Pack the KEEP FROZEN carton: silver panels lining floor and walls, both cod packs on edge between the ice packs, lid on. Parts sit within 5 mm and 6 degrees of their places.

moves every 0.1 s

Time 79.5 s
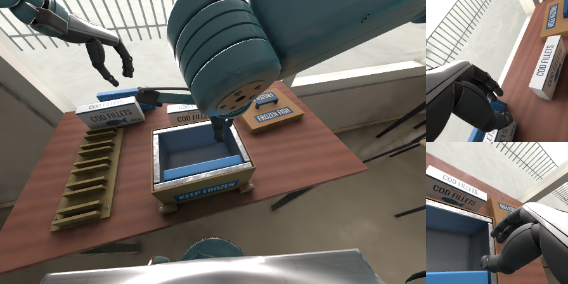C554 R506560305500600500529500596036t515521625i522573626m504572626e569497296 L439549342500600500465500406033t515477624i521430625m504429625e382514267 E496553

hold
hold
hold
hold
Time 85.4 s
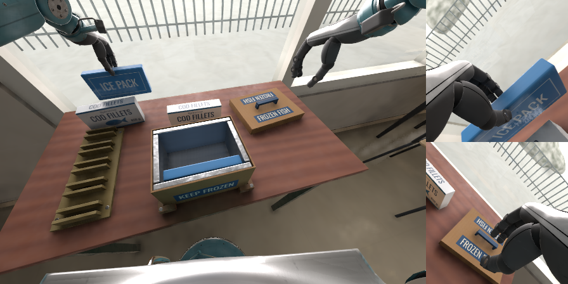C554 R562549341500600500464500593036t515521625i522573626m504572626e623521271 L411559379500600500522500402025t516472624i520433625m503433626e398518285 E496553

Re499500500 L534462473t500478493e494476488
L540474469e494482488
L544483467e497484491
L545492465e499486493
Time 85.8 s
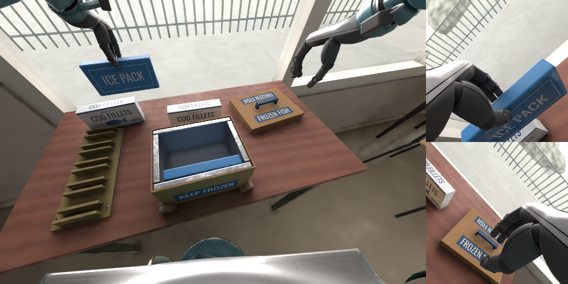C554 R562549341500600500464500593036t515521625i522573626m504572626e623521271 L427548367500600500523500403025t515472624i520433625m503433626e395510280 E496553

L545495465e501488495
L546498464e504490498
L546497465500499500500e509488501
L546497465e512488503
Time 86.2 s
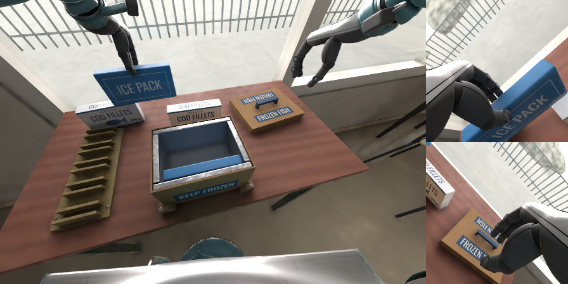C554 R562548341500600500464500593036t515521625i522573626m504572626e623521271 L446548351500600500524500403025t515472624i520433625m503433626e397505279 E496553

L546497465e516487505
L545498464e519487506
L545497465e523486507
L546498465e527486508
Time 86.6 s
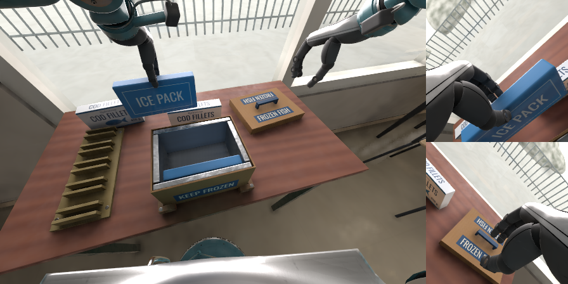C554 R562549341500600500464500593036t515521625i522573626m504572626e623521271 L465548336500600501524501403025t515472624i520433625m503433626e404500281 E496553

L545498466e530486508
L540499469e529488507
L532500474e526490505
L525501480e521493504
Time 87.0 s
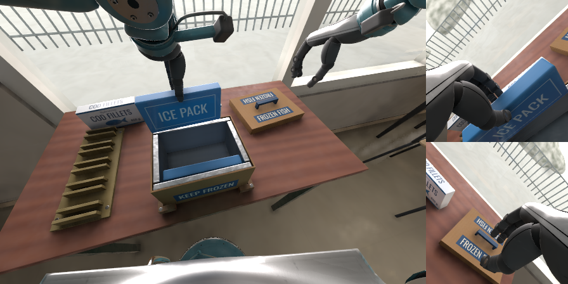C554 R562549341500600500464500593036t515521625i522573626m504572626e623521271 L482548324500600500524501403025t515472624i520433625m503433626e416495284 E496553

L518502486e517496503
L510501492e509497501
L503499497
hold
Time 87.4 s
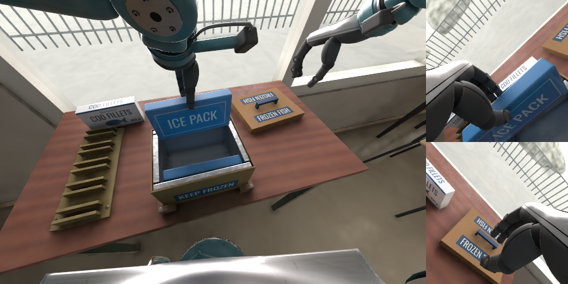C554 R562549341500600500464500593036t515521625i522573626m504572626e623521271 L487550320500600500524500403025t515472624i520433625m503433626e421494285 E496553

hold
L501500501499500501500
L501504501499501502500
L501512501
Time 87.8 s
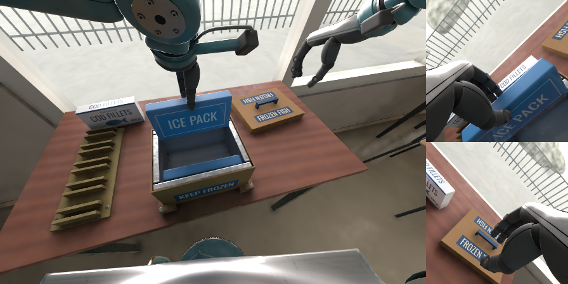C554 R562549341500600500464500593036t515521625i522573626m504572626e623521271 L487551320498600499523500403025t515472624i520433625m503433626e421494286 E496553

L500520501500501501500
L500531501
L500537501
L500537501e504517510
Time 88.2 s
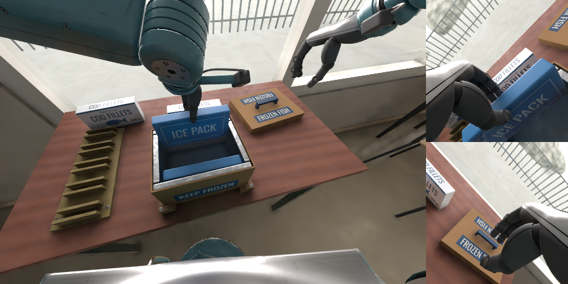C554 R562549341500600500464500593036t515521625i522573626m504572626e623521271 L487564320497600499523500403025t515472624i520433625m503433626e423500289 E496553

L499532501e504512507
L499523501
L499516501t500484495i500510497m501507497
L500508501t500494499i500503499m500502499
